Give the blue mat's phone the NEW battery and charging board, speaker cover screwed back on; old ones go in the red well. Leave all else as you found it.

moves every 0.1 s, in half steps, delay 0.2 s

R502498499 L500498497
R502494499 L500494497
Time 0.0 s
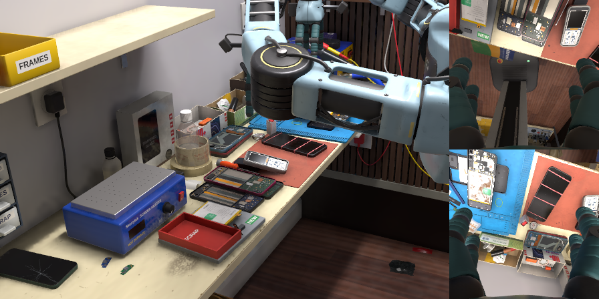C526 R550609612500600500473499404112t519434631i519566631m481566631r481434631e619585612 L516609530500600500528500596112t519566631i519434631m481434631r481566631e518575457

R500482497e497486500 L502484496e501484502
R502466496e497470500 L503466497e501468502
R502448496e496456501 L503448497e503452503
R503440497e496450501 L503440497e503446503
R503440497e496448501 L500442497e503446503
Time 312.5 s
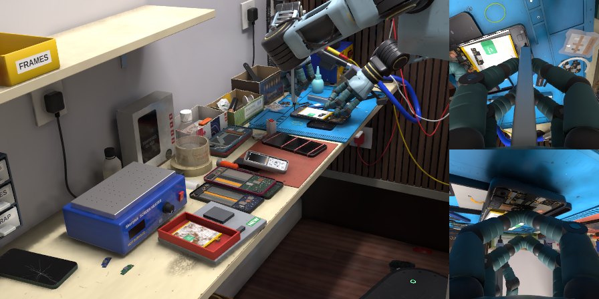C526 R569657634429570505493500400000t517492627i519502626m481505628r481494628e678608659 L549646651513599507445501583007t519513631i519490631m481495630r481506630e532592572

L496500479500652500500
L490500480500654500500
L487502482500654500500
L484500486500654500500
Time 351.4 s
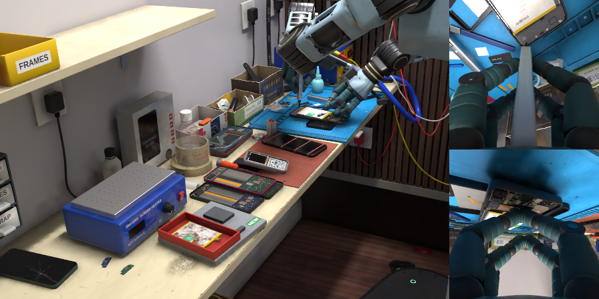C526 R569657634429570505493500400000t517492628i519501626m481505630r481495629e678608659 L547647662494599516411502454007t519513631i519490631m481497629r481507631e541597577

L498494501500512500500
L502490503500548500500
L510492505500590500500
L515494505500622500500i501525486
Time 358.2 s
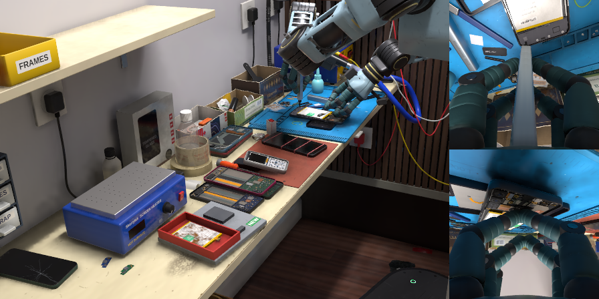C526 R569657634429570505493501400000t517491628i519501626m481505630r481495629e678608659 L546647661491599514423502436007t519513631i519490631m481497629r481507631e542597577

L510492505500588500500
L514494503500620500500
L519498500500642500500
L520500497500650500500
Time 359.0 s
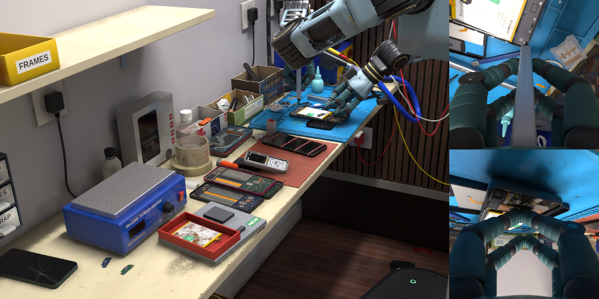C526 R569657634429570505493500400000t517492628i519501626m481505630r481495629e678608660 L551645661507599515405502532007t519513631i519490631m481497629r481507631e537593577

L509500480500654500500
L504498479500654500500
L499498479500654500500
L494500478500652500500
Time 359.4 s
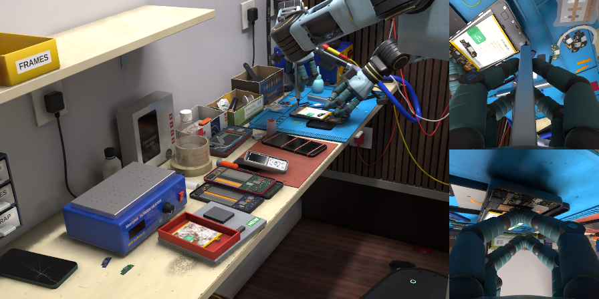C526 R569657634429570505493500400000t517492628i519501626m481505630r481495629e678608659 L553645658516599504464502593007t519513631i519490631m481497629r481507631e537589580

L490500480500652500500
L485500483500652500500
L483500487500654500500
L481500493500654500500
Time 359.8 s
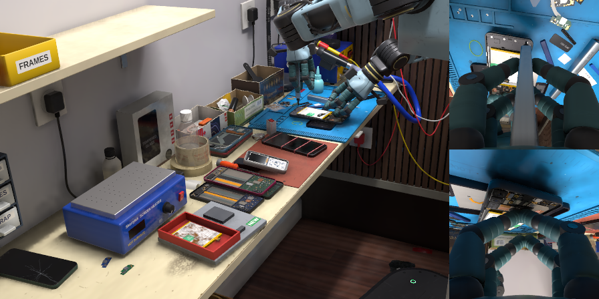C526 R569657634429570505493500400000t517492628i519501626m481505630r481495629e678608659 L552645654514599490549502587007t519513631i519490631m481497629r481507631e540584585

L479500496500654500500
L478500499500654500500e497490502
L476500503500654500500e488492496
L478500506500652500500e483492492
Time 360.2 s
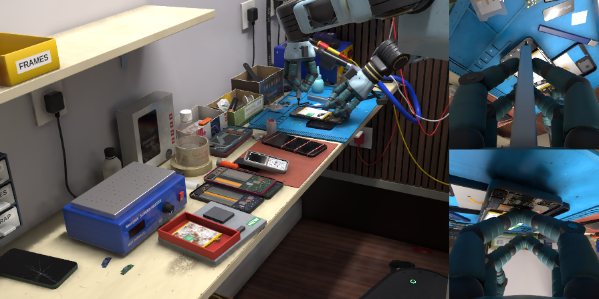C526 R569657634429570505493500400000t517492628i519501626m481505630r481495629e678608659 L549645653501599483598502517007t519513631i519490631m481497629r481507631e541580587

L481500511500652500500e479488489
L486498516500652500500e476486487
L488498519500652500500e475486485
L493500519500644500500e475488485
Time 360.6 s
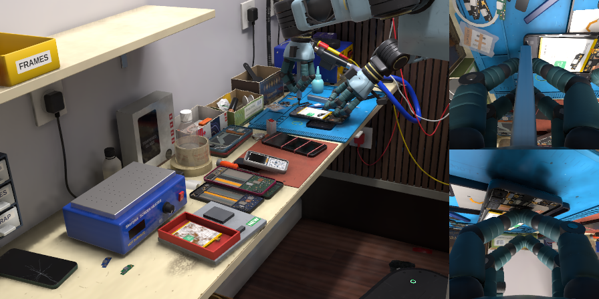C526 R569657634429570505493500400000t517492628i519501626m481505630r481495629e678608659 L545645654488599489576502435007t519513631i519490631m481497629r481507631e539579586

L497504514500604500500e483496487
L497510507500558500500e492500495
L499514503
L500516500
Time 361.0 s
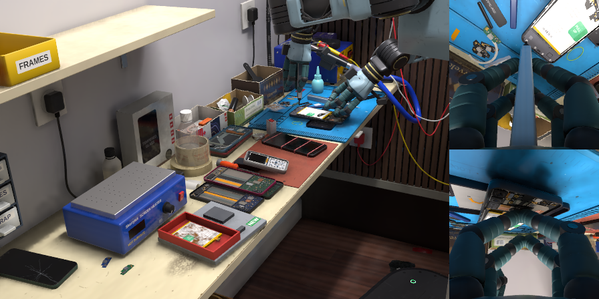C526 R569657634429570505493500400000t517492628i519501626m481505630r481495629e678608659 L544645658483599501506502400007t519513631i519490631m481497629r481507631e535577584

hold
L499510498
hold
hold
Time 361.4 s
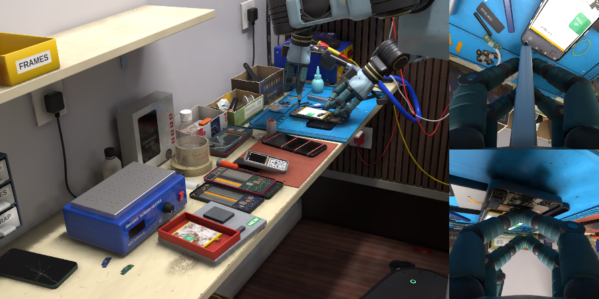C526 R569657634429570505493500400000t517491628i519501626m481505630r481495629e678608659 L544647658484599503496503400007t518513631i519490631m481497629r481507631e535577584

L500510496498476501500
L501510490498448501500
L502510485498410501500
L505510481500380500500
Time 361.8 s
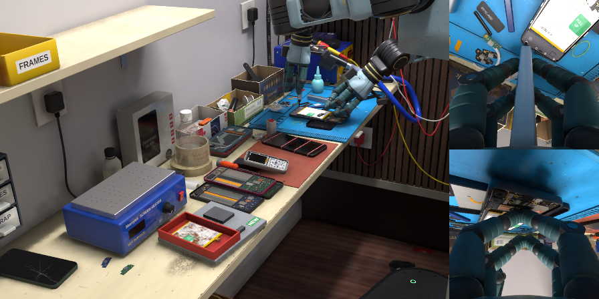C526 R569657634429570505493501400000t517491628i519501626m481505630r481495629e678608659 L544647658484599502502502400007t518513631i519490631m481497629r481507631e535577584

L506510480499362498500
L512510481499354498500
L516508483497352499500
L521508488498350501500
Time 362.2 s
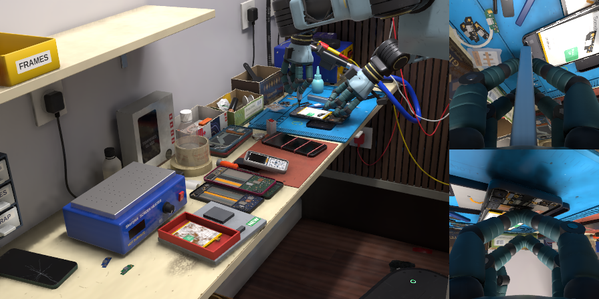C526 R569657634429570505493501400000t517491628i519501626m481505630r481495629e678608659 L545647655486599492562502422007t518513631i519490631m481497629r481507631e537578586

L521508492498350501500e518522506
L521510496498350501500
L518510503497350499500
L519510507499350498500
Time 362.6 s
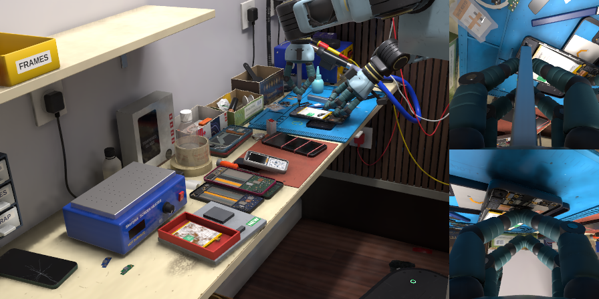C526 R569657634429570505493501400000t517491628i519501626m481505630r481495629e678608659 L548647652497599484600502495007t518513631i519490631m481497629r481507631e540580587

L516510511499350498500
L514510515499350498500
L510510517499350498500
L504510518499350498500e491532477
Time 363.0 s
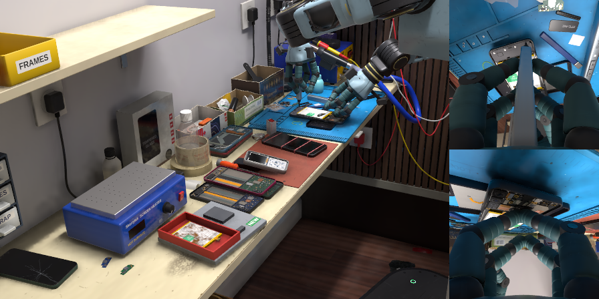C526 R569657634429570505493501400000t517491628i519501626m481505630r481495629e678608659 L552647653510599488570501571007t518513631i519490631m481497629r481507631e541583586

L501510521499350498500
L496510521499350498500
L492510521499350498500
L488510519499350498500
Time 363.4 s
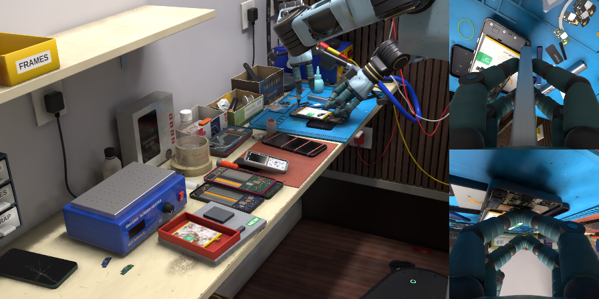C526 R569657634429570505493501400000t517491628i519501626m481505630r481495629e678608659 L554647657516599500493501600007t518513631i519490631m481497629r481507631e539587582

L484510517501350497500
L482510513501350497500
L477510509501350497500e508530483
L477510505502350499500e513530487
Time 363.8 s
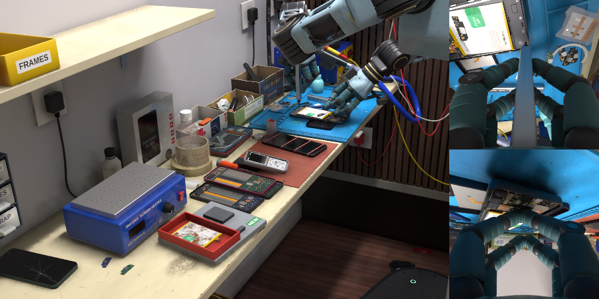C526 R569657634429570505493501400000t517491628i519501626m481505630r481495629e678608659 L552647661511599512421501561007t518513631i519490631m481497629r481507631e538591579

L477510500500350500500e519528493
L476510496500354500500e522524498
L480510494500374500500
L484510493500400500500
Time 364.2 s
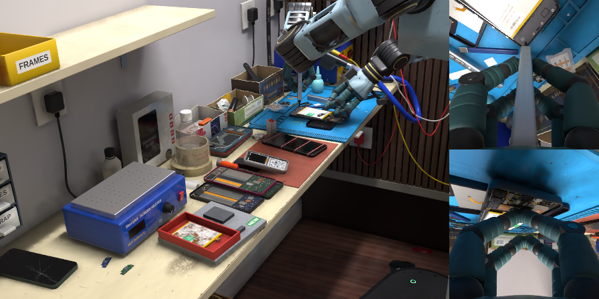C526 R569657634429570505493501400000t517491628i519501626m481505630r481495629e678608659 L549647662499599517402502481007t518513631i519490631m481497629r481507631e539595577

L490504495500436500500
L493498497500470500500
L500494500501512502500
L504492502501548502500
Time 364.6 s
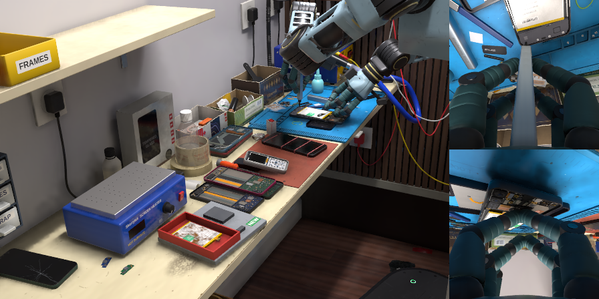C526 R569657634429570505493501400000t517491628i519501626m481505630r481495629e678608659 L546647661491599514425502434007t518513631i519490631m481497629r481507631e542597577

L510492505501590502500
L515494505500622500500
L520498502500642500500
L520500497500650500500
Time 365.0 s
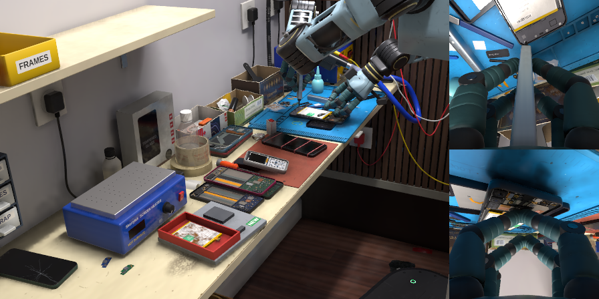C526 R569657634429570505493500400000t517491628i519501626m481505630r481495629e678608659 L547645662495599516408502460007t518513631i519490631m481497629r481507631e541596577

L519502493500652500500
L517500490499652498500
L515500486499652498500
L512498481500654500500e505478523
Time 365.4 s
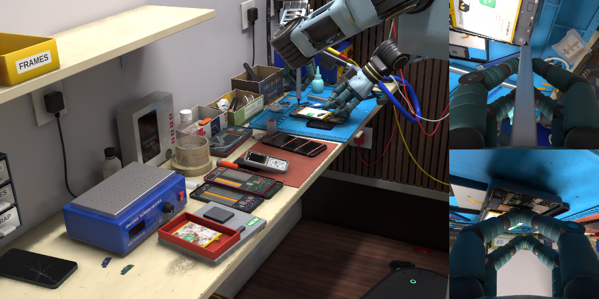C526 R569657634429570505493500400000t517491628i519501626m481505630r481495629e678608659 L551645661508599514409501542007t518513631i519490631m481497629r481507631e537593577

L506498480502654499500
L504500479500654500500
L499500479500652500500
L495500480500654500500
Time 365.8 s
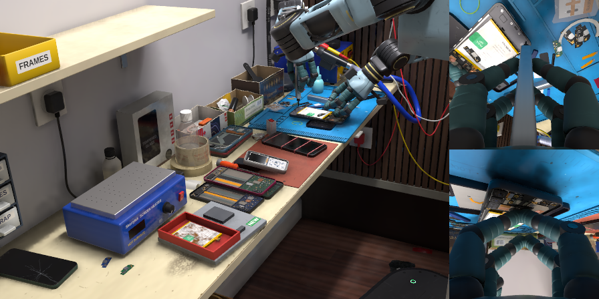C526 R569657634429570505493500400000t517491628i519501626m481505630r481495629e678608659 L553645658516599503475502597007t518513631i519490631m481497629r481507631e537589580

L489500481500654500500
L485500483500654500500
L482500485500652500500
L479498489500652500500
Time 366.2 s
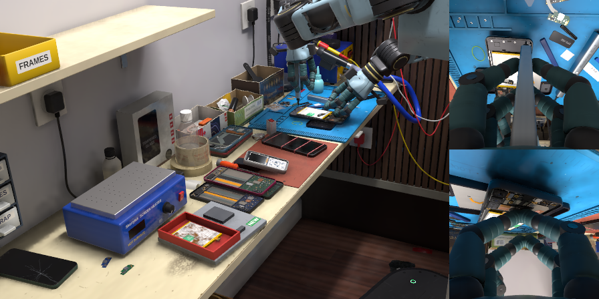C526 R569657634429570505493500400000t517491628i519501626m481505630r481495629e678608659 L552645654512599489559502581007t519513631i519490631m481497629r481507631e539584585

L475498494500652500500
L476500498500654500500e498490504
L477500505498654501500i499525485
L480500510498654501500i499525485
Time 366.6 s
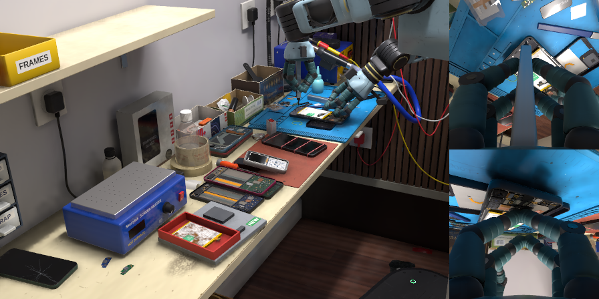C526 R569657634429570505493500400000t517491628i519501626m481505630r481495629e678608659 L548645653499599484600502507007t519513631i519490631m481497629r481507631e540580587

L482500513500652500500i499525485
L488500514500652500500i499525485
L489500516500652500500i499525486
L494502518500646500500
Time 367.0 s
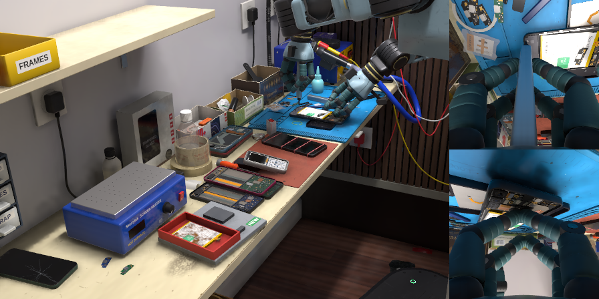C526 R569657634429570505493500400000t517492628i519501626m481505630r481495629e678608659 L545645655487599490569502427007t519513631i519490631m481497629r481507631e539578587

L496504512500604500500
L497508507499558498500
L498512501i499525485
L500516500i499525485
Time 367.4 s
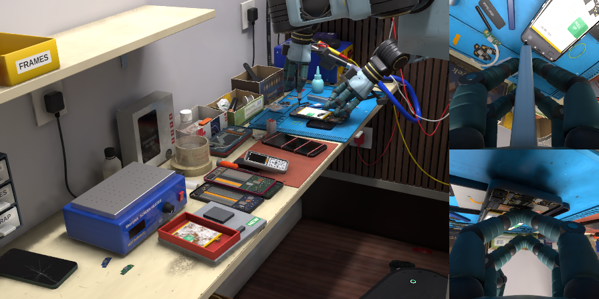C526 R569657634429570505493500400000t517491628i519501626m481505630r481495629e678608659 L544646658483599502501502400007t519513631i519490631m481497629r481507631e535576584

Li499525486
Li499525486
Li499525486
Li499525486
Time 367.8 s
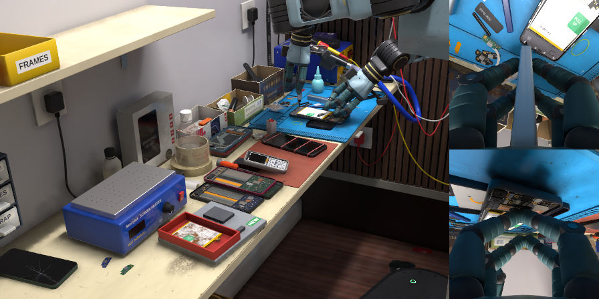C526 R569657634429570505493501400000t517491628i519501626m481505630r481495629e678608659 L544647658484599503496502400007t518513631i519490631m481497629r481507631e534576584

Li499525486
Li499525486
L498510497500486500500i499525486
L499510494500464500500i499525486
L499510491500430500500i499525486
L502510487498396501500i499525486e524518513
L505510485498370501500i499525486
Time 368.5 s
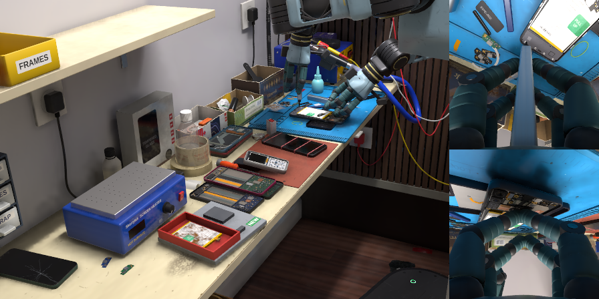C526 R569657634429570505493501400000t517491628i519501626m481505630r481495629e678608659 L544647658484599502502502400007t518513631i519490631m481497629r481507631e535577584

L508510483498356501500i499524486
L511510484498352501500i498524486
L515510486498350501500i498524486
L518510491499350503500i498524486
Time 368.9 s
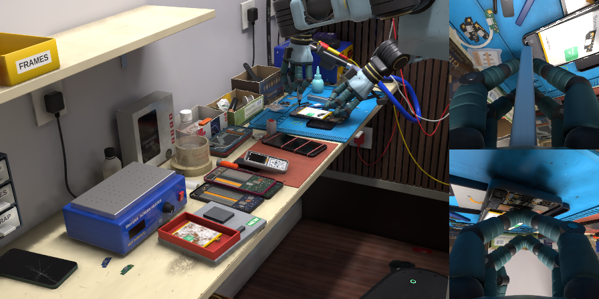C526 R569657634429570506493501400000t517491628i519501626m481505630r481495629e678608659 L544647655487599491562501422007t518513631i519490631m481497629r481507631e538579586

L520510495498350501500i498524486
L522510498498350501500i498524486
L522510501498350501500i498524486
L520510506497350499500i498524486e502526487
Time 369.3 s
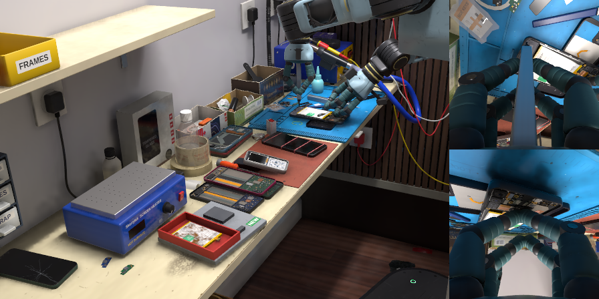C526 R569657634429570505493501400000t517491628i519501626m481505630r481495629e678608659 L548647653498599485600501494007t518513631i519490631m481497629r481507631e541581587

L517510513497350499500i498524486
L514510515499350498500i498524486
L510510517499350498500i498525486
L504512518499350498500t501485493i498525486
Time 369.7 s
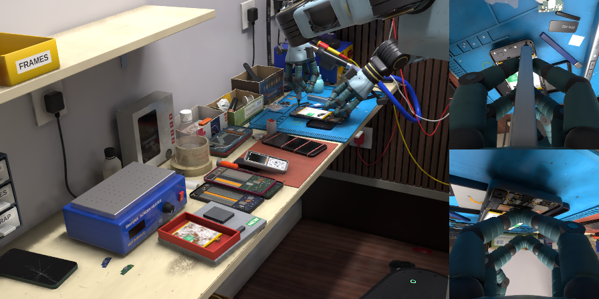C526 R569657634429570505493501400000t517491628i519501626m481505630r481495629e678608659 L552647654510599488570501571007t518513631i519490631m481497629r481507631e541584586

L501510521499350498500i498525486
L495510522499350498500i498525486
L491510520501350497500i498525486e494532475
L485510518501350497500i498525486e500534477
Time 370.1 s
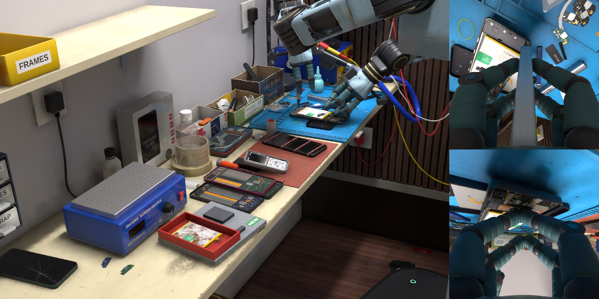C526 R569657634429570505493501400000t517491628i519501626m481505630r481495629e678608659 L554647657516599500493501600007t519513631i519490631m481497629r481507631e539587582

L482512516501350497500i498525486
L478512511501350497500i498525486
L478512506501350497500i498525486
L476512503501350497500i498525486
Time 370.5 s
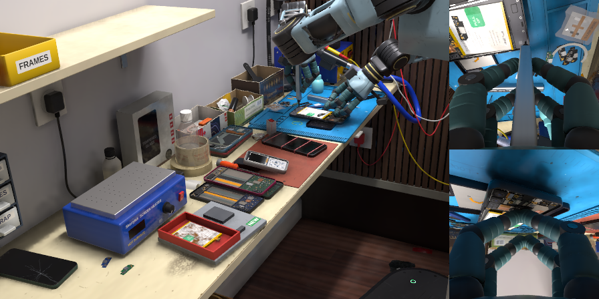C526 R569657634429570505493501400000t517491628i519501626m481505630r481495629e678608659 L552647661511599512421501561007t519513631i519490631m481497629r481507631e538592579

L476512498501350497500i498525486
L478512495500362500500i498525486
L481512493500384500500i498525486
L487508494500418500500i498525486
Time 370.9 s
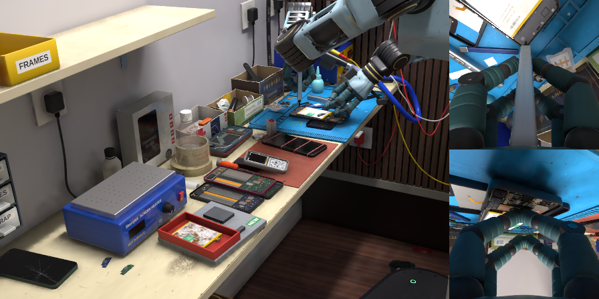C526 R569657634429570505493501400000t517491628i519501626m481505630r481495629e678608659 L549647662499599517402502482007t519513631i519490631m481497629r481507631e539595577

L491502494500454500500i498525486
L496496498500492500500i498525486
L501492502500528500500i498525486
L508492505500568500500i499525486e490496495
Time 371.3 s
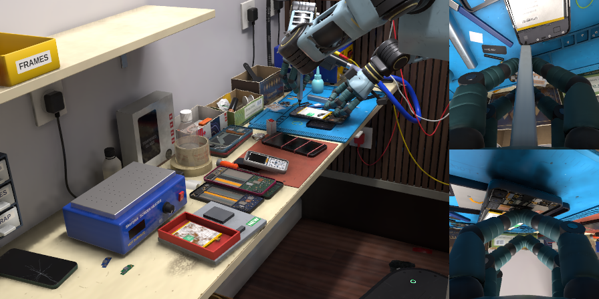C526 R569657634429570505493501400000t517491628i519501626m481505630r481495629e678608659 L546647661491599514425502434007t519513631i519490631m481497629r481507631e542597578

L515494505500606500500i499525486e485490495
L519498505500634500500i499525486e485488495
L522500501500648500500i499525486
L520500495502652499500i499525486
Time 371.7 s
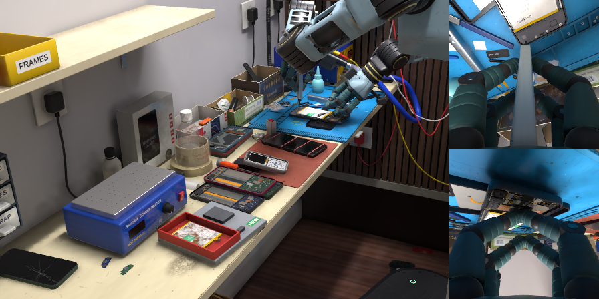C526 R569657634429570505493500400000t517491628i519501626m481505630r481495629e678608660 L547646662495599515409502459007t519513631i519490631m481497629r481507631e540596577

L520500490502652499500i499525486
L518500487502652499500
L514500484500654500500
L510500482500654500500
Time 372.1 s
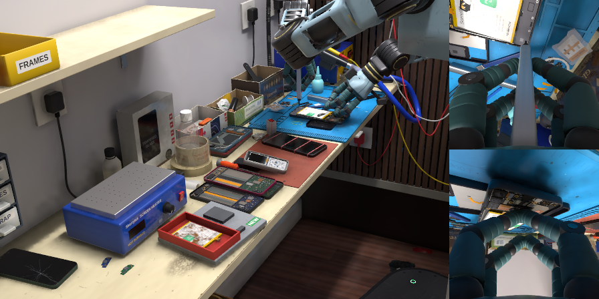C526 R569657634429570505493500400000t517491628i519501626m481505630r481495629e678608659 L551645661508599514409502542007t519513631i519490631m481497629r481507631e538593577

L504498479500654500500
L503500477500654500500
L498500478500654500500
L492500479500652500500
